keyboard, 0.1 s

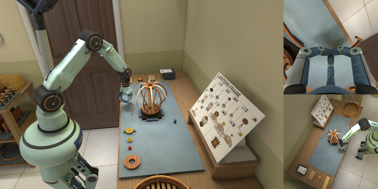R -144 783 1182, 0 100 1, -44 -1 90, 3, tips 0 -8 132, 7 4 132, -11 7 132. Base. Camera 851, -2 52 86, 100 5 0

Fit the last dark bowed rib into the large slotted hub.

> a6 r3 w10 q7 x3
